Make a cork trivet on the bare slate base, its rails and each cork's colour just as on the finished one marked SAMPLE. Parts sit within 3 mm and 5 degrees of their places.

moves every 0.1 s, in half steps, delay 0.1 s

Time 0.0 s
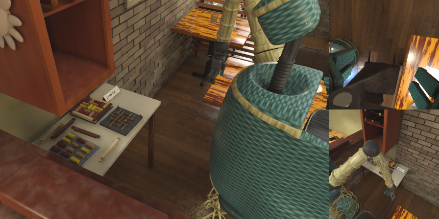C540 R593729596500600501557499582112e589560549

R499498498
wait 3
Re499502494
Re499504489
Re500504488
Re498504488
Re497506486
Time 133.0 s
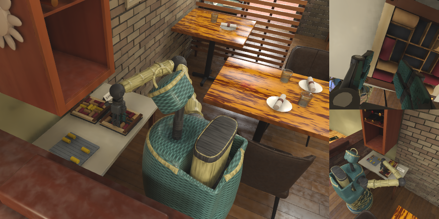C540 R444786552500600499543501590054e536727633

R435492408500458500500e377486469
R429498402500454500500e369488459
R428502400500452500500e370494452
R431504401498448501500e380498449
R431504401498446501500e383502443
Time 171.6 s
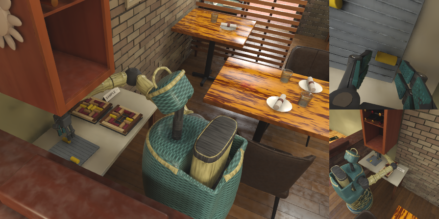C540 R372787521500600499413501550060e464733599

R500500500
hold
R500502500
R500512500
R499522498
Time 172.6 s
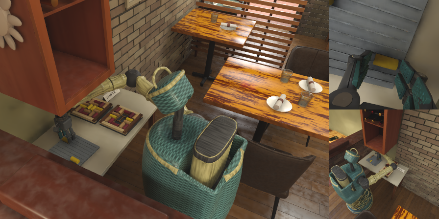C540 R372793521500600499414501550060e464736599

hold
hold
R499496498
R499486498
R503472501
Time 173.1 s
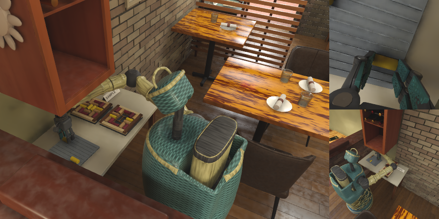C540 R372792521500600499414501550048e464736599

R513454507500504500500e515480510
R527442517500512500500e527476520
R556454540500528500500e551476541
R581472558500544500500e578482560
R595492567499556498500e590490565
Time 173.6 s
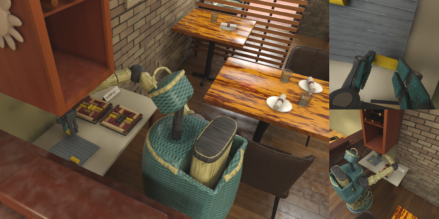C540 R381781527499600499422500563048e470730604

R596502569498560496500e596498564
R595506567499562498500e600496560
R594506565499564498500e602496554
R594506565499564498500e603500549
R592506566501564497500e602502543
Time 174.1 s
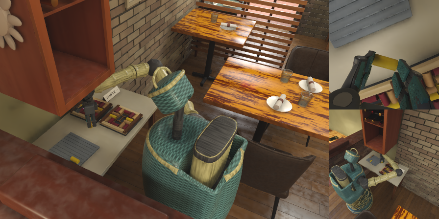C540 R407781545499600499469501595048e497729621

R593506568501564497500e607502538
R595506567499562498500e616502535
R597506566499560498500e621504530
R594506565500556496500e615510524
R578504556500546496500e601514519
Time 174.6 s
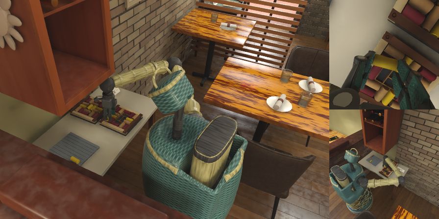C540 R432783563499600499526501597048e528730632

R559504543501534497500
R540502528501522497500
R522500515499512498500
R510502506
hold
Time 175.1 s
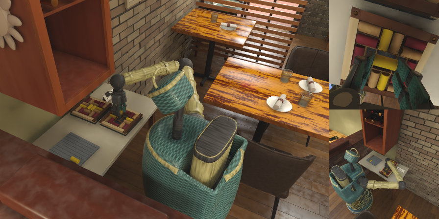C540 R444783572500600498548501588048e547732634

hold
hold
R500514500
R500528500
R502532499
R501526497
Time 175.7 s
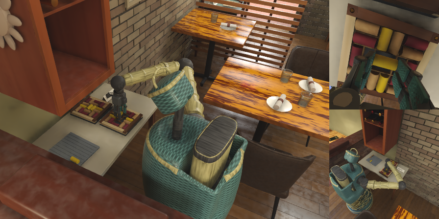C540 R444787572500600498548501588048e548733635

R499518498
R500514500e501512502
R500508500
R500504500502500499510
R499500498502500499506
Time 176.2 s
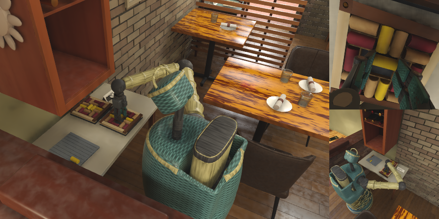C540 R445792572500600498548501588048e548735635

hold
hold
R500498500
R499486498
R497474495
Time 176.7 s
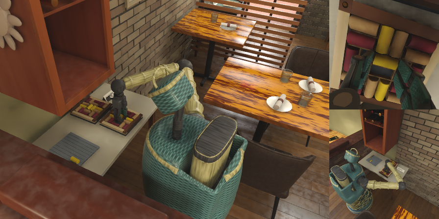C540 R445792572501600499548500588054e547735635

R487468475500490500500
R473468453500480500506e450484495
R457476428500468500500e417486490
R446490408500458500500e396484483
R442500400500452500500e386488477
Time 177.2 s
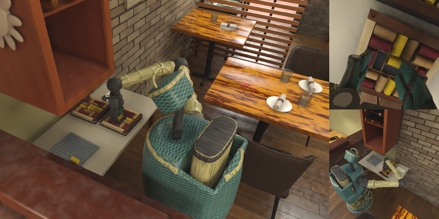C540 R439785563500600499535501594060e536731633

R442502400500450500500e386494473
R443502401498450501500e386498466
R443504401498448501500e391496461
R443504401498446501500e391496454
R442504400499446503500e389502446
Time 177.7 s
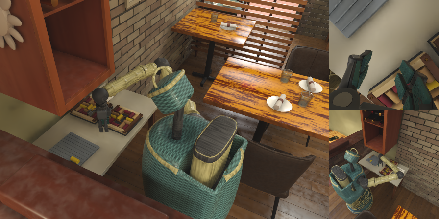C540 R423785536501600499488501599060e505728624

R442504400499446503500e395504443
R444504401500446500500e400502440
R444502401500446500500e401506433
R443502401499448503500e405510429
R443504401499452503500e414504428
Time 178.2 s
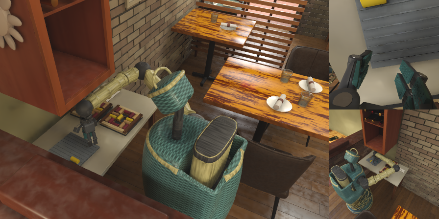C540 R408786509501600500441501581060e476729608

R445504407498456501500e418506424
R453502421498464501500e436504437
R462502438499474503500e453506450
R476502460499484503500e472504469
R486500478499492503500e483506482
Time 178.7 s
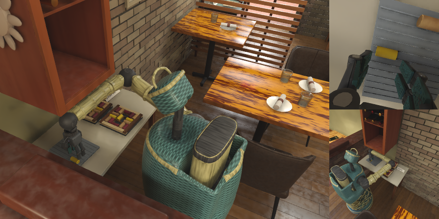C540 R395787486501600500415501553060e456730589

R494500492e494502494
hold
hold
hold
R502510499
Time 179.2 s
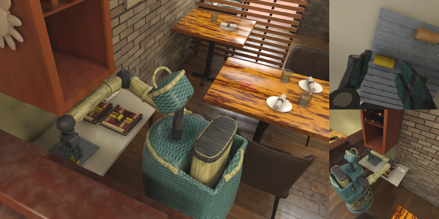C540 R393787483500600499414500550060e454730587

R502520499
R502524499
R500520500
R500514500e498514501
R500508500500500500479
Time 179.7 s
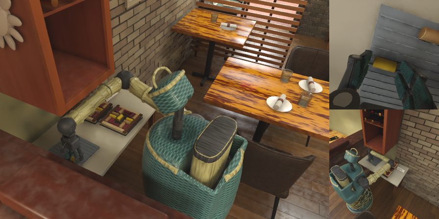C540 R393792483500600499414500550060e453732587

hold
hold
hold
R499498498
R499486498
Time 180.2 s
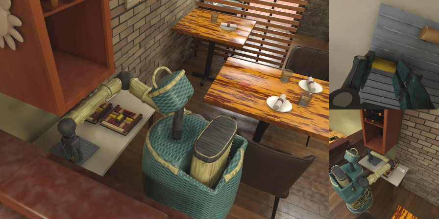C540 R393792483500600499414500550048e453733587

R503472501
R509454513500504500500e512480509
R518444529499510498500
R538456559499524498500e552472549
R554474584500538500500e575480571
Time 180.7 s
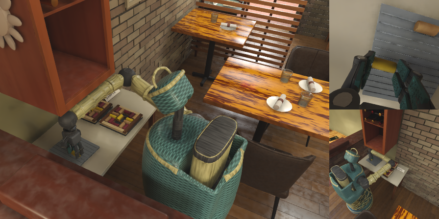C540 R396782487500600499417501555048e456729590

R562490598500546500500e587494581
R565500599499550498500e593498580
R565504599501554497500e597498575
R565504599501556497500e600500569
R564506602501556497500e607498565
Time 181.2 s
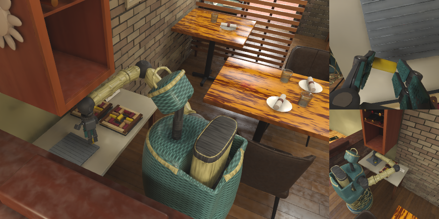C540 R413781514499600499450501587048e480726611

R564506602501558497500e612500560
R565504599502558499500e617504557
R565504599502556499500e620506551
R565506599501556497500e621508544
R563506600501556497500e623514538
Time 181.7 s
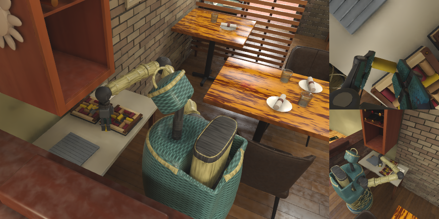C540 R430782541499600499501501600048e511727627

R563504600502552499500e623514530
R561504597502548499500e619514522
R552502581501538497500e602510516
R540504562501528497500e578512510
R526502540502518499500
